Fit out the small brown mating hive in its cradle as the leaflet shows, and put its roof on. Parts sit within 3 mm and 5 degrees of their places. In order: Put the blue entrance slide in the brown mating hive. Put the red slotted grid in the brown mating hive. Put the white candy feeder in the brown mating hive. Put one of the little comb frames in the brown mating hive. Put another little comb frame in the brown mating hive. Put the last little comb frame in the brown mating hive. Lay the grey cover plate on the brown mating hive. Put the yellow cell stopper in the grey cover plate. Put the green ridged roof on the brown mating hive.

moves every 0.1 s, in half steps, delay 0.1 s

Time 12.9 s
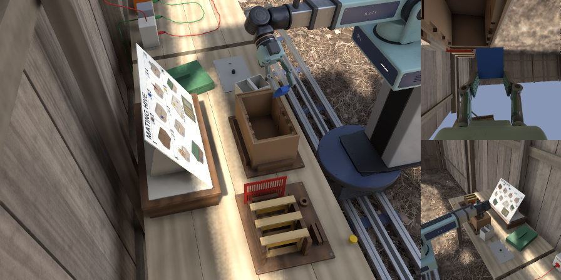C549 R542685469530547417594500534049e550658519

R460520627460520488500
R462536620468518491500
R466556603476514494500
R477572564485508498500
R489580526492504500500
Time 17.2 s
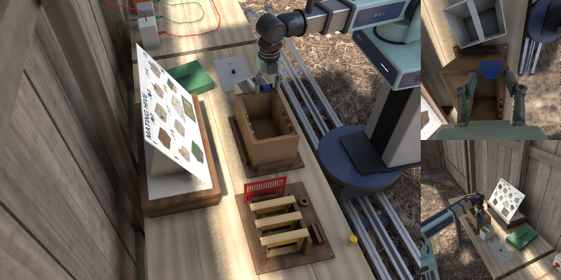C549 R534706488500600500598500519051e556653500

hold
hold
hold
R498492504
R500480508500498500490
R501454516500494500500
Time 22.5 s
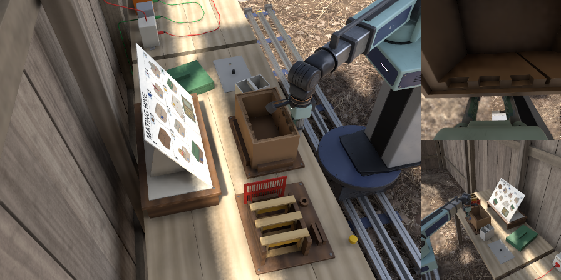C549 R556724454500600500481500598023e574668471

hold
hold
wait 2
R500494500
R503484500
R506462500
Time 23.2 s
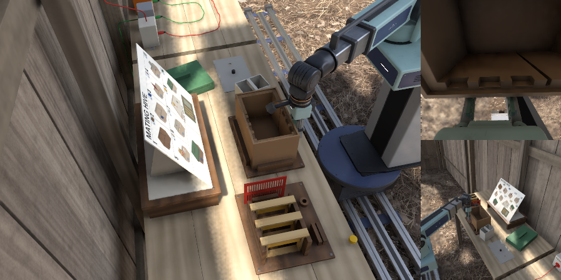C549 R556724454500600500480500598036e574668471

R508436500
R506412492500500500490
R501398480
R489398461
R475406439
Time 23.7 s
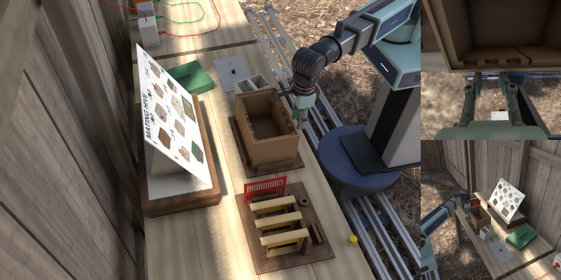C549 R557710453500600500480500598034e575656470

R458426417
R443448398
R433468386
R427486380
R426498378
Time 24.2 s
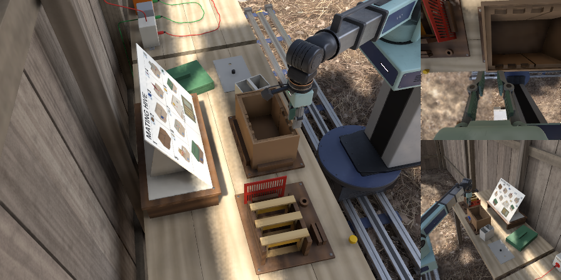C549 R548694435500600500480500598026e565642452

R426506378
R426512381
R426520384
R438534400
R455552425
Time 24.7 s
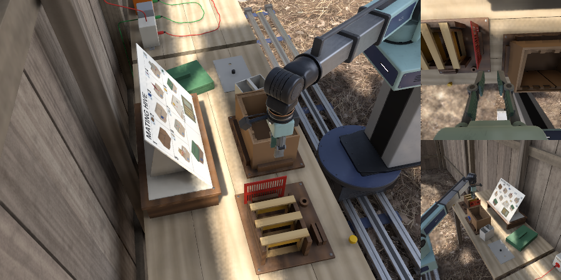C549 R531696408500600500480500598026e548643426

R474558456
R488550481
R496534496
hold
hold
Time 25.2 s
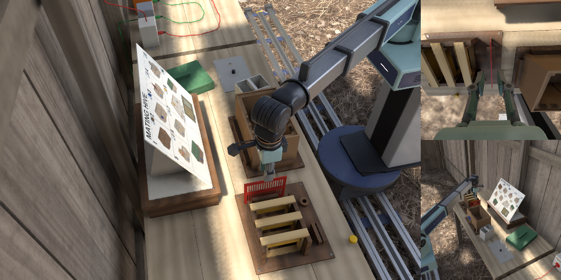C549 R525706398500600500480500598026e541652417

hold
hold
R500514500500502500500
R500528500500504500500
R500546500
R500554500
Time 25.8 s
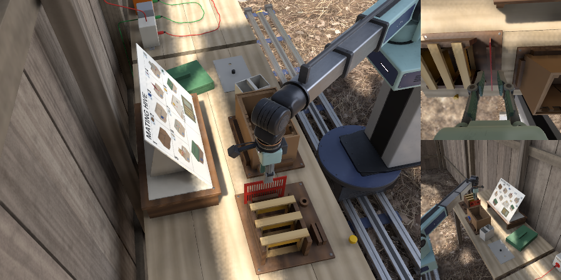C549 R525709398500600500481500598026e541654417

R500550500
R500538500
hold
hold
hold
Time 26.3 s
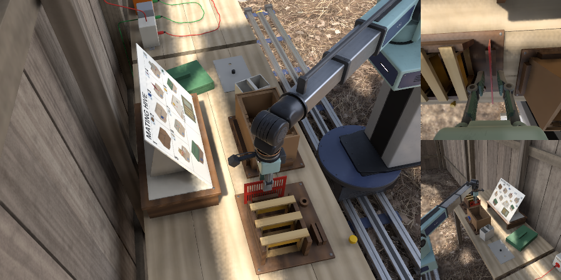C549 R525718398500600500482500598026e541662417

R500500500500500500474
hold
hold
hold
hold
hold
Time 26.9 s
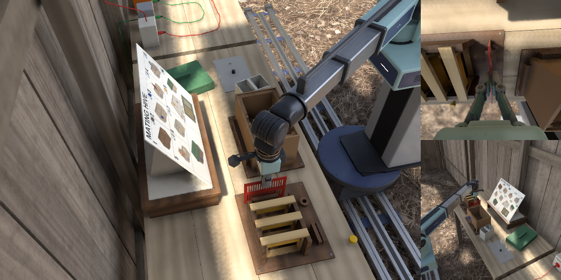C549 R525718398500600500482500598002e541662417

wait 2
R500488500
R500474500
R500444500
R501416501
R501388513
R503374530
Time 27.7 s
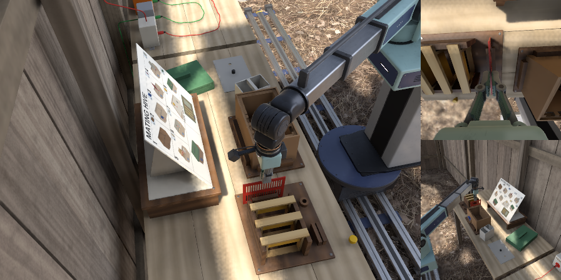C549 R525710398500600500482500598004e542655417

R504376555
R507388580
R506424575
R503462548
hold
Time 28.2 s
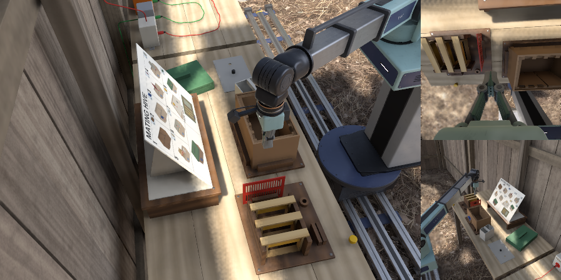C549 R526685410500600500482500598000e543633428

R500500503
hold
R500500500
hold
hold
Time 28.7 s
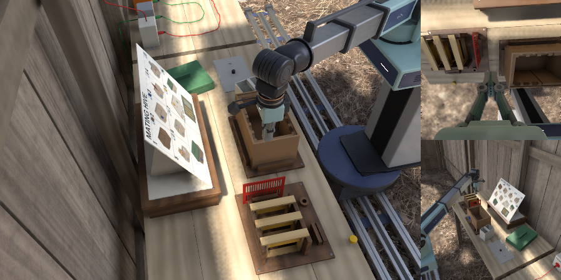C549 R526684412500600500482500598000e543632430

hold
R499506493
R498514486500500500526
R496530469
R495544456
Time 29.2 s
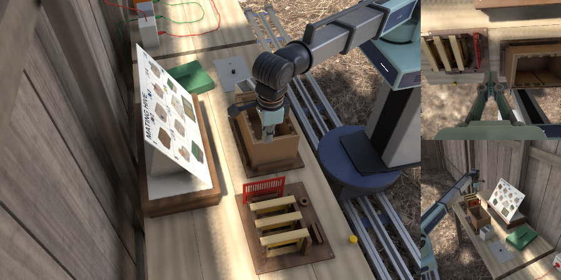C549 R526685411500600500482500598000e543633429

R493564442
R492578437500498500500
R493582447
R493576466
R498558483
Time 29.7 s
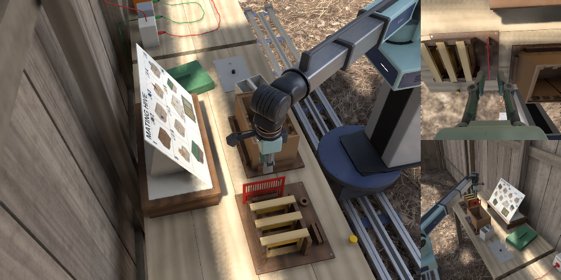C549 R524700399500600501481500598026e541645418

R500540494
R501520499
hold
hold
hold
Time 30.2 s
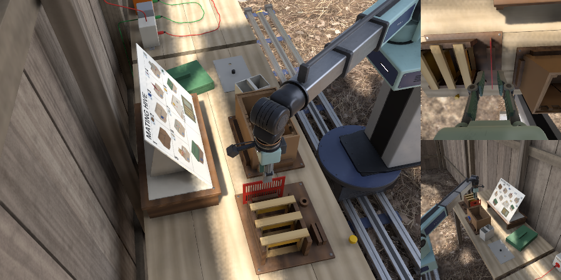C549 R524707398500600500481500598026e541652416

R499514501
R497528503
R497546503
R499554501
R500548500
R500536500
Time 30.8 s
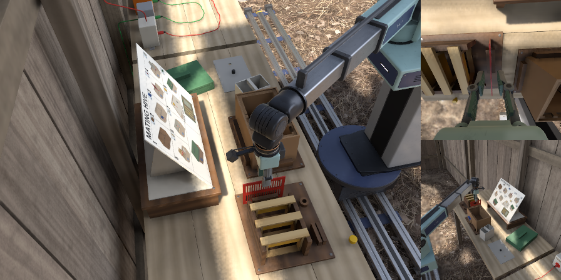C549 R524713398500600500481500598026e540658417

R500518500
hold
R500502500
R500500500499500501474
hold
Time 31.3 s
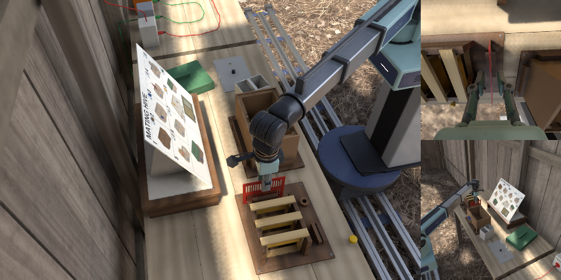C549 R524718398500600500481500598026e540662417

hold
R500500500
hold
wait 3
R500488500
R500472500
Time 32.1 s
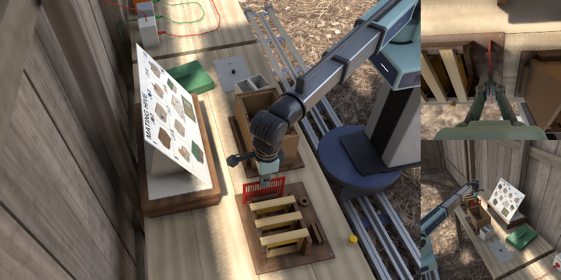C549 R524718398500600500481500598002e541662417

R500442500
R500414503
R502388514
R503376530
R504380553
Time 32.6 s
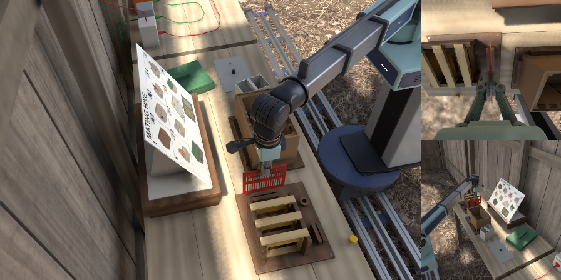C549 R524702399500600499481500598002e541650418

R507392574
R509412600
R512430621
R512450637
R512466645
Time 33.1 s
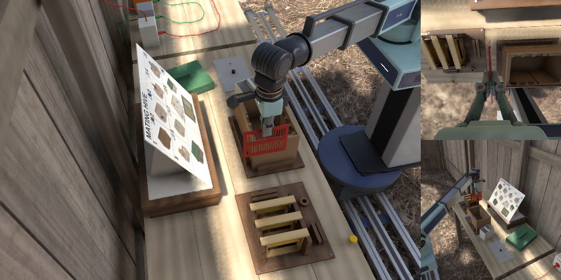C549 R526681419500600499481501598002e543630434

R511476648
R513484649
R513490647
R512502639
R511524611
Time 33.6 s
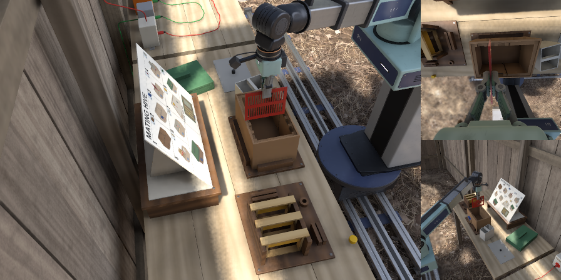C549 R528676452500600499481501598002e547626464

R507542577
R503546540
R501540516
hold
R500510500
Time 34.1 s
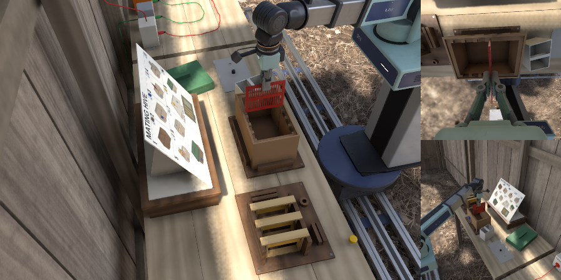C549 R530684465500600500481500598002e550633478

hold
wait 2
R500502500
R499504501
R499508501
R500512500
